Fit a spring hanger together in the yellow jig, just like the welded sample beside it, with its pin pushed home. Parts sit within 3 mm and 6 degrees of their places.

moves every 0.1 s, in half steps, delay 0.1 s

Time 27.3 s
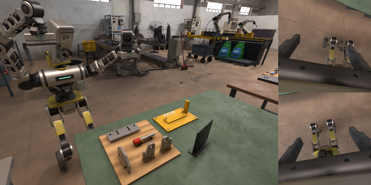C526 R392543417500600500419500441110e331522433 L483569465500600500419500441110e468546528

hold
R500496500 L500496500
R500484500e500484500 L500484500e500484500
R500470500e499468499 L500470500e501468501
R500458500e500458500 L500456500e500458500
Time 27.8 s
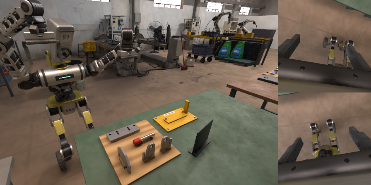C526 R392540417500600500420500441110e331521433 L483567465500600500419500441110e468545527

R500448500e505456506 L500448500e497454497
R500448500e507454507 L500448500e497454497
R500454500e501456501 L500456500e500456500
R500458500e501456501 L500458500e500458500
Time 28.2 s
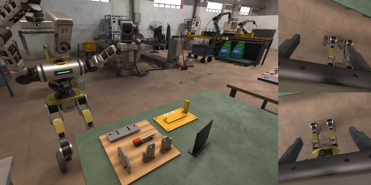C526 R392530417500600500419500441110e332512434 L483556465500600500420500441110e468536527

R500460500e500458500 L500458500e500458500
R500458500e500458503 L500458500e500458500
R500458500e500458500 L500458500e500458500
R500458500e501456501 L500458500e500458500
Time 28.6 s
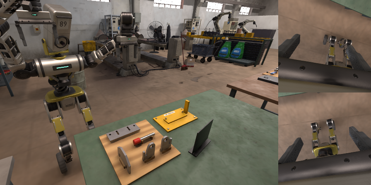C526 R392521417500600500419500441110e332503434 L483547465500600500420500441110e468527527

R500460500e499458499 L500460500e500458500
R500468500e495462491 L500468500e503462503
R500482500e491470490 L500480500e505472506
hold
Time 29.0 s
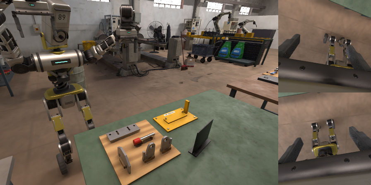C526 R392513417500600500420500441110e331494433 L483539465500600500419500441110e468518527

R500498500
hold
hold
hold
L500500500 B502500504
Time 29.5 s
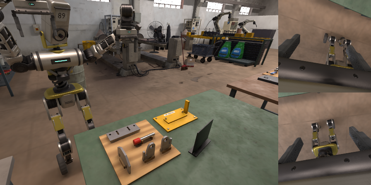C526 R392513417500600500420500441110e330492433 L483539465500600500419500441110e468516528

B509500515
B519500530
R506502497 L504502499 B528501546
L504502499 B535502558
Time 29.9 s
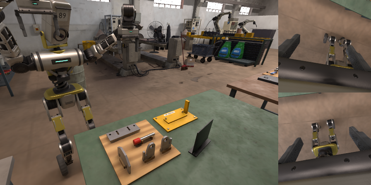C526 R400513415500600500423500436110e341492426 L488539469501600500423500436110e471516531

L503500503 B540503567
B542503570
R501500501 B542503570
B539502566
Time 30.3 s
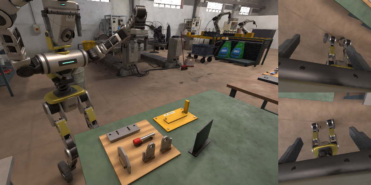C526 R426513414500600500435500424110e363492415 L504539482500600500435500424110e475516539

B534502558
B527501545
R497498500 B518501530
B509500514
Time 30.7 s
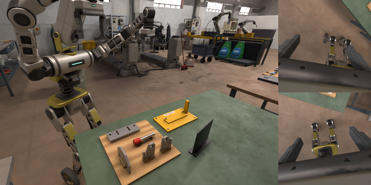C526 R452513417500600500449500414110e389492407 L516539497500600500449500414110e478516548

R496498498 L497498497 B507500495
B513500476
R500500494 B520499464
R503504495 L505504493 B521499466
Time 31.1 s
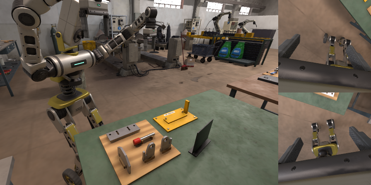C526 R454512413500600500448500415110e392492403 L521539492501600500448500415110e486516541

B514500479
R497498505 L497498505
B501500499
B501500499
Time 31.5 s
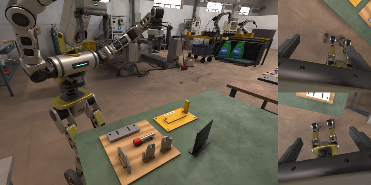C526 R455513405500600500443500418110e392492401 L526539480500600500443500418110e491516535

B503500496
B504500494
B505500492
B506500490
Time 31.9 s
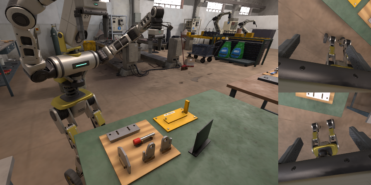C526 R455513405500600500442500418110e392492400 L526539479500600500442500418110e492516534

B506500489
B507500488
B508500487
B509499486
